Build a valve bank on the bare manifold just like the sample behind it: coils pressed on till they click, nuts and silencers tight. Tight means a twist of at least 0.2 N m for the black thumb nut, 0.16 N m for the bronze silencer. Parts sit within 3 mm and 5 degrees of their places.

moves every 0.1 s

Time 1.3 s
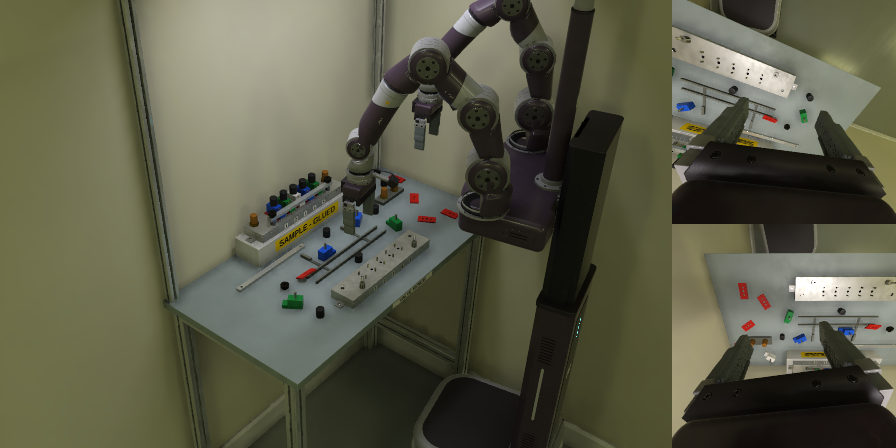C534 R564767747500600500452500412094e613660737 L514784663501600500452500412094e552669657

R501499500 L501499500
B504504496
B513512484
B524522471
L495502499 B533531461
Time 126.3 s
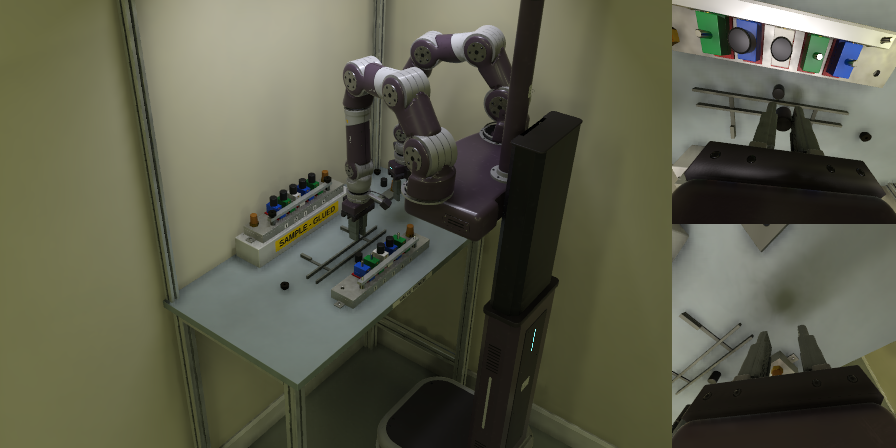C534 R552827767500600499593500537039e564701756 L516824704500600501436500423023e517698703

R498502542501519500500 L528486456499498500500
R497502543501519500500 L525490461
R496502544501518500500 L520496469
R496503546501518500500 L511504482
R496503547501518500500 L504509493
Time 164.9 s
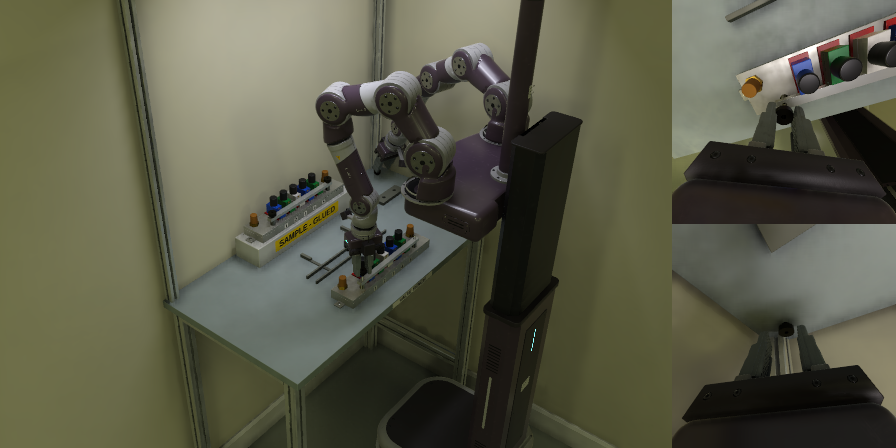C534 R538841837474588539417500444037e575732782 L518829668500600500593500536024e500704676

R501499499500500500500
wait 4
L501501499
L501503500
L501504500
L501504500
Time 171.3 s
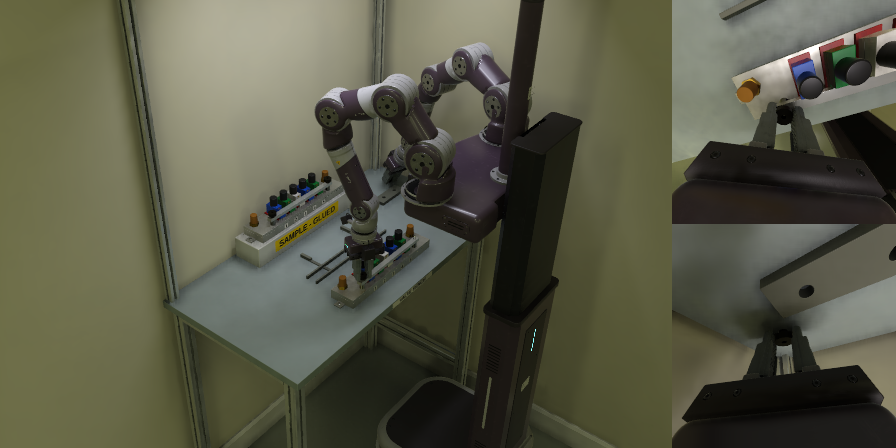C534 R544847827471586542417500444024e576733780 L518833668500600500593500536023e500708676

hold
hold
hold
R500499499497500499500
R500499498493501496500
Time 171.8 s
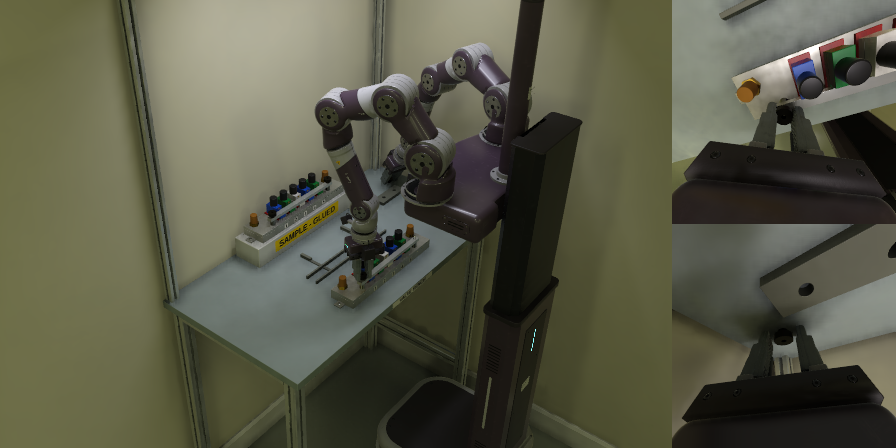C534 R544847828473588539417499444034e576733781 L518833668500600500593500536023e500708676

R501498498489502493500
R501498498485502491500
R501498499484503490500
R500499500485503490500
R500500500485503491500
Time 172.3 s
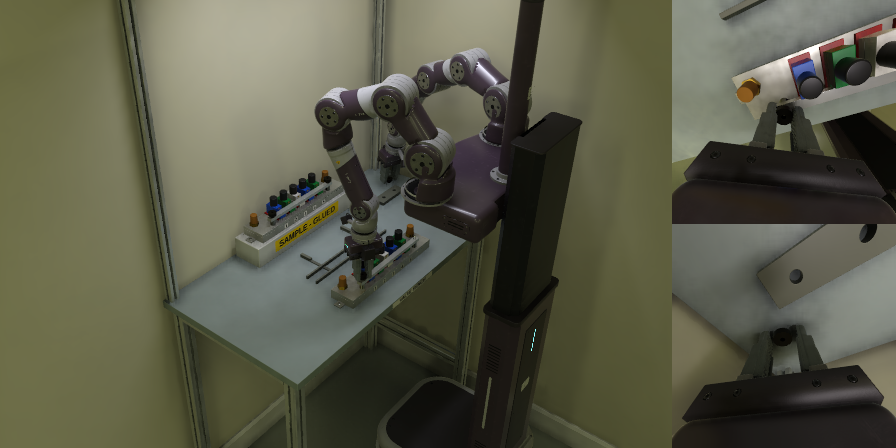C534 R544847827490598515414499448034e573733784 L518833668500600500593500536023e500708676

R501500500486502492500
R501500499489502493500
R501500499493501495500
R501499499497500497500
hold
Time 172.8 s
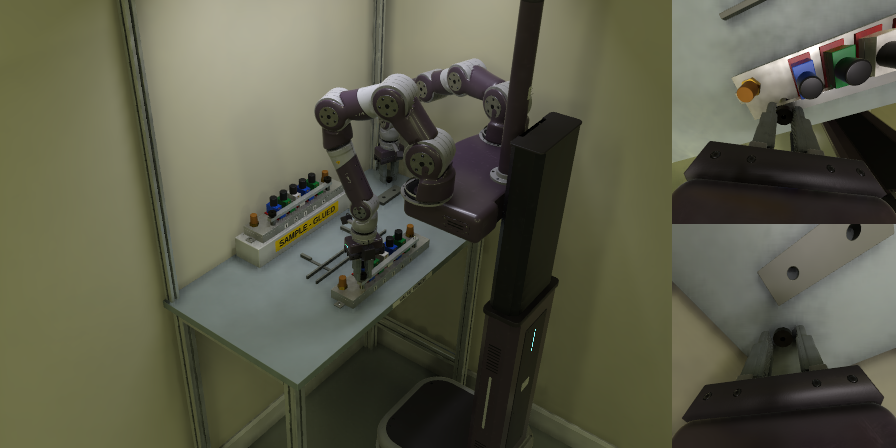C534 R545847827500600500413500450034e572741786 L518833668500600500593500536023e500708676

R500499499
hold
R501499499500501500465
hold
hold
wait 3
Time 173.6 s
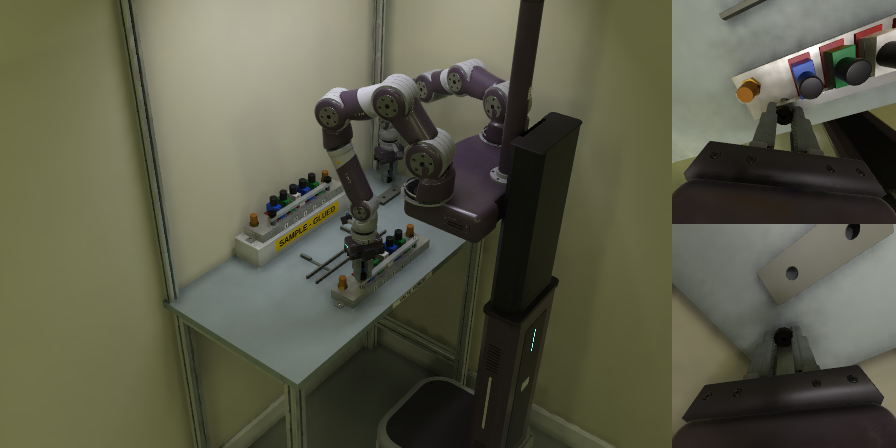C534 R545848827500600500413500451025e572741786 L518833668500600500593500536023e500708676

R501490496500497501500
R501482491500494501500
R503477476500488500500
R506476459500481499500
R508477445499475499500
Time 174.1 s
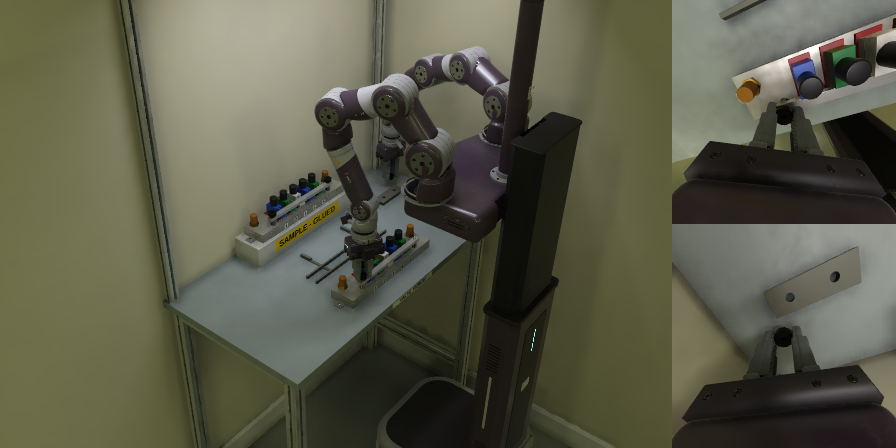C534 R545839817499600501423500436025e570725783 L518833668500600500593500536023e500708676

R509480437499470499500
R509484434499466499500
R509487433499464499500
R510488433498463500500
R510489433498462500500
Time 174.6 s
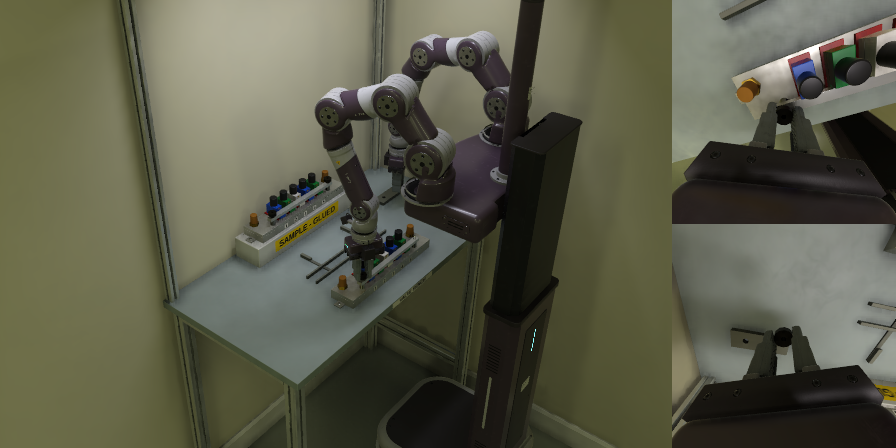C534 R549830782500600501477501403025e565707767 L518833668500600500593500536023e500708677

R510491433499461500500e484483464 Le501500500
R509491433499461499500e488487457
R509492434499463499500e491490452 Le502500500
R510493434500465500500
R510493434500467500500
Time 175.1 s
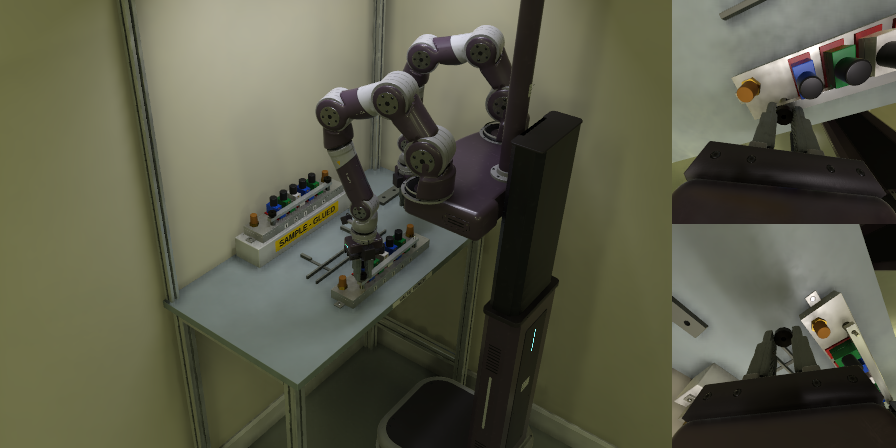C534 R553826745499600500546501411025e560699742 L518833668500600500593500536023e500708676

R510496437500470499500
R508499446499476500500
R507502458498482500500
R504507476498490500500
R502510491499496500500
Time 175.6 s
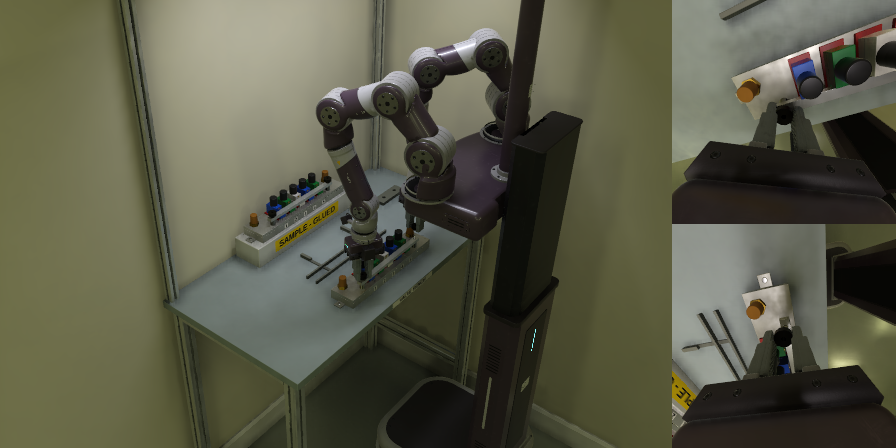C534 R556827719500600500577500436025e558700719 L518833668500600500593500536023e500708677

R501507498
hold
hold
hold
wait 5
R500500499
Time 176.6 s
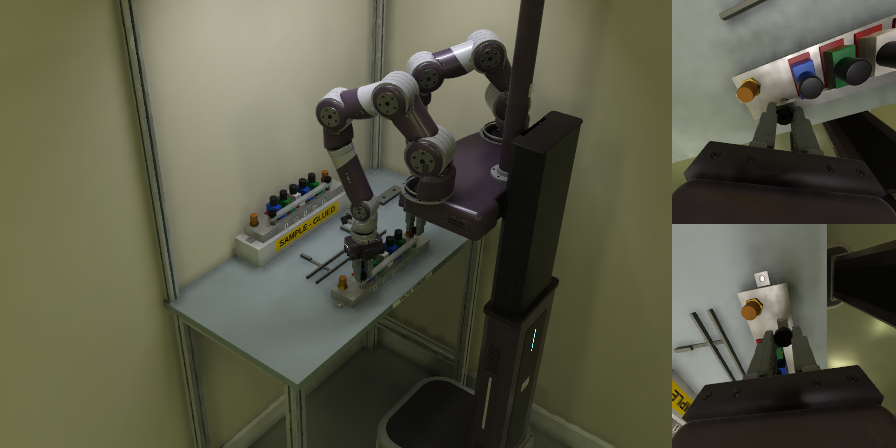C534 R556829719500600500578500437025e558701718 L518833668500600500593500536023e500708676

R500501499
R500502499
R500502499
R500502499
R501503499
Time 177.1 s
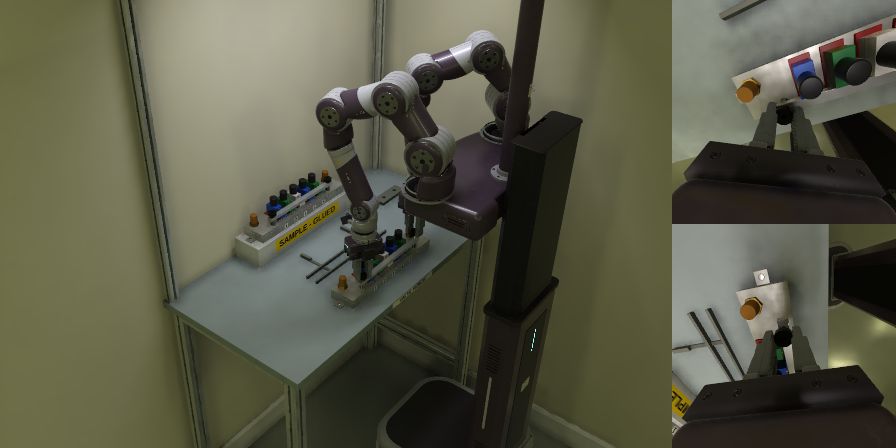C534 R556830718500600500578500437025e557703718 L518833668500600500593500536023e500708676

R501504500
R501505500
R501505500
R501504499
R501503500
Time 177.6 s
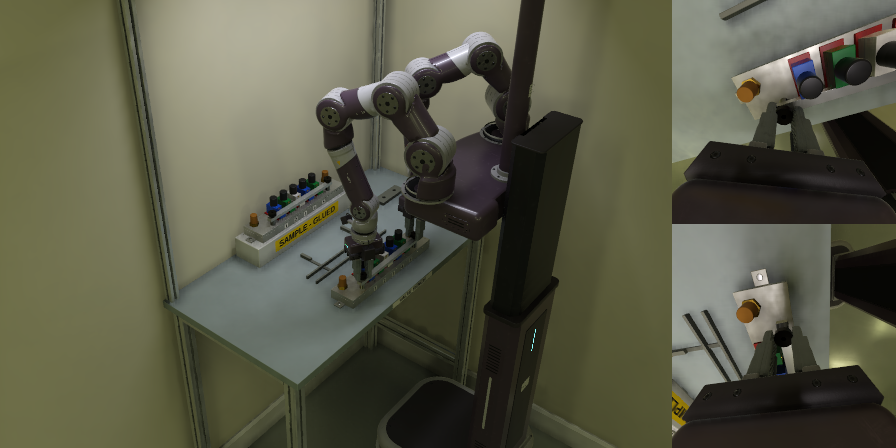C534 R556833718500600500578500437025e556705717 L518833668500600500593500536023e500708676

R501499500 L501499500
hold
hold
hold
hold
hold
